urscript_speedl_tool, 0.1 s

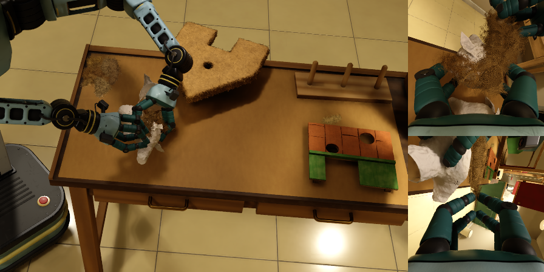R -82 1151 972, 88 46 10, 45 -88 13, 0, tips 19 -7 130, 19 8 130, -19 6 130, -19 -6 130. L -76 1216 1054, -36 55 -75, -85 -53 3, 63, tips 19 39 131, 19 -40 131, -19 -34 131, -19 34 131. Camera 1342, 5 76 65, 100 -7 0

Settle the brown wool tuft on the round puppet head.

speedl(in_tool([0.002, 0.001, -0.007, 0.00, 0.00, 0.00]), a=5) # right
rq_move(255) # right
set_thumb([0.000, 0.000, 0.000]) # right
set_index([0.000, 0.000, 0.000]) # right
set_middle([0.000, 0.000, 0.000]) # right
set_ring([0.000, 0.000, 0.000]) # right
speedl(in_tool([0.000, 0.000, 0.000, 0.00, 0.00, 0.00]), a=5) # left
rq_move(145) # left
set_thumb([0.000, 0.000, 0.000]) # left
set_index([0.000, 0.000, 0.000]) # left
set_middle([0.000, 0.000, 0.000]) # left
set_ring([0.000, 0.000, 0.000]) # left
